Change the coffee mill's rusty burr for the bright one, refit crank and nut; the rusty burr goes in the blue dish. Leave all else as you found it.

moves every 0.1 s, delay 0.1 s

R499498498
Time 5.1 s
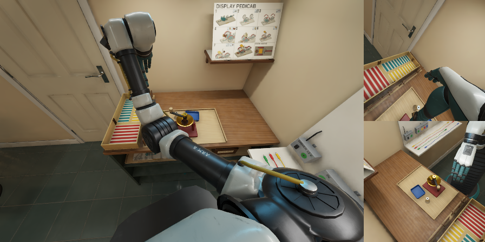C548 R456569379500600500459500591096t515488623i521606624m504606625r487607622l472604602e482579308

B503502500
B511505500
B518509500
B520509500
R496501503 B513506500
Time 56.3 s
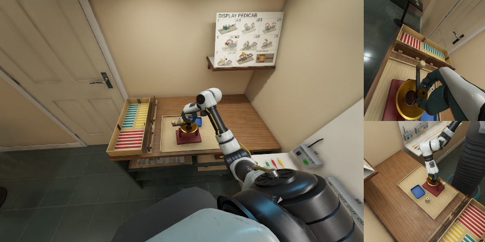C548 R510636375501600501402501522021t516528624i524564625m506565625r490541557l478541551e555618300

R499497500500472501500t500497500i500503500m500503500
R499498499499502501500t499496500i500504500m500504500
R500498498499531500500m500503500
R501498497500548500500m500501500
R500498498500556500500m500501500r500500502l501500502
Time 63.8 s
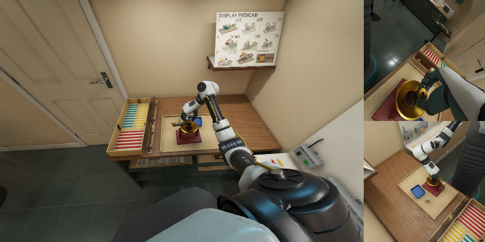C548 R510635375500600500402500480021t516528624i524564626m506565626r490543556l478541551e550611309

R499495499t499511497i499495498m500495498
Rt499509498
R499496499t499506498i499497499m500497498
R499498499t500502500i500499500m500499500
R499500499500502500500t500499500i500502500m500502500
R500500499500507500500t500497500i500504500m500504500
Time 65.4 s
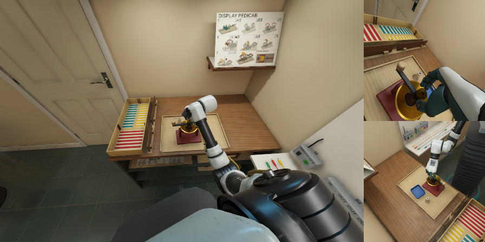C548 R510635375499600500460499592032t516523624i523570625m507570625r490541564l478540558e544626289

R499499499499552499500t499505500i500495500m500495500r500499502
R499499499499552499500
R498499499500544499500i500495500m500495500
R498499499500522499500t501502499i500500499m500499499
R499499499499495499500t502510498i500497499m499497498r500501498l501500499
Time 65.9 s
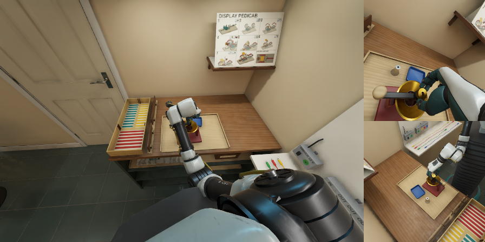C548 R511635375499600501539499592024t514526625i524566625m507566626r490540566l478540559e519626284

R500499499499470499500t502517495i499493498m499493497r500500497l501500497
R500499499500456499500t502520494i499491498m499491497r500500497
R500498499500449500500t501521494i499491498m500491497r500500497
R499498499500447500500t500520494r500500497l500500498
R499498500500447500500r500500497l500500498
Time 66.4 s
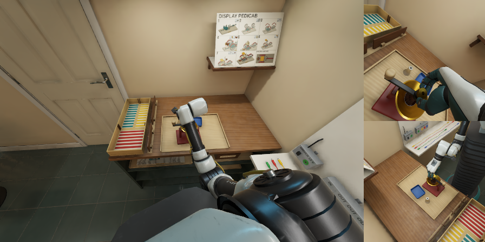C548 R511636376500600500482500598020t516529624i524564625m506564625r490540562l479540556e530628286

R499498500500447500500t499519494r500500497l500501498
R499498499500446500500
R499498499500447501500r500501497l500501498
R499498499499448501500
R499498499499447501500
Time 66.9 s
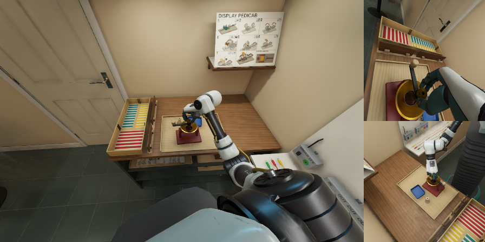C548 R510635375501600500412500548020t516529624i524564625m506564625r490540558l479541553e554621296

R499498499500447500500t499519494i498491497r500501499l500501498
R499497499500452501500
R499496499500471501500
R499495499r499501499
R499495499
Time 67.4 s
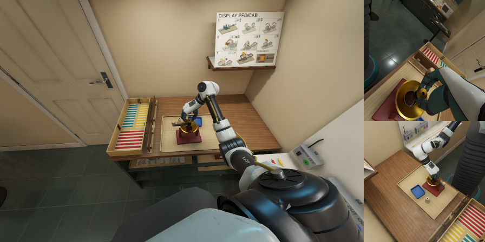C548 R510635375500600500402500480020t514529624i524564625m506565625r490542557l478542551e551611309

R499496499500500500500
hold
hold
R501488499
R504481499500501500500
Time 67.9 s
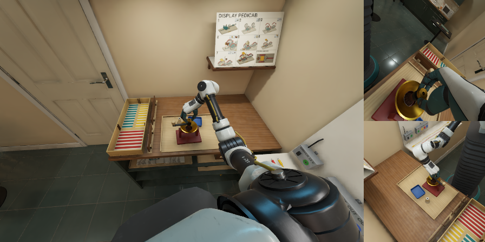C548 R510634375500600500402500480020t514529624i523564625m506565625r490542556l478542551e550611310

R513484498500505500500
R524497497500510500500
R536510496500515500500
R543518497500517500500
R542523497500518500500
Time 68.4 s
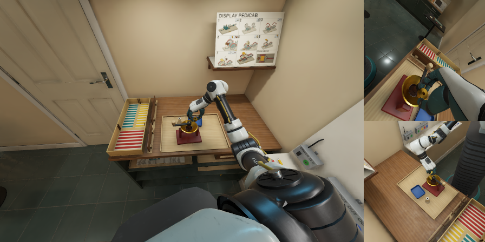C548 R521633375500600500400500495020t513529624i523564625m506565625r490542556l478542551e562609308

R538525497500519500500
R534528497500519500500
R534532497500519500500
R536535497501519500500
R536535497501520500500
